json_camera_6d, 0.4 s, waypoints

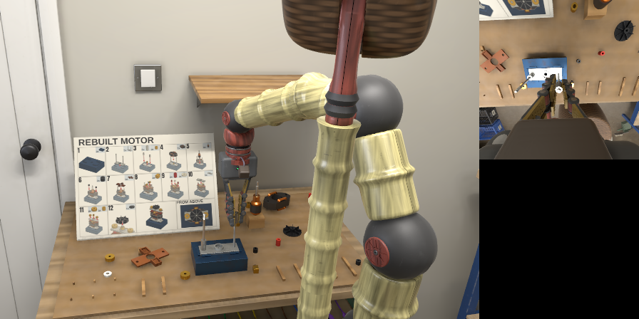R -10 151 1218, -4 92 38, 97 -5 22, 12. Base. Camera 766, 5 -92 -39
{"arm": {"position": [-0.010, 0.151, 1.218], "rotation": [-0.224, -0.382, 0.897, 0.974, -0.051, 0.221], "gripper": 0.012}, "base": [0.000, 0.000, 0.000]}

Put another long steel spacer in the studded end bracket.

{"arm": {"position": [-0.013, 0.207, 1.241], "rotation": [-0.229, -0.390, 0.892, 0.972, -0.047, 0.230], "gripper": 0.008}, "base": [0.000, 0.000, 0.000]}
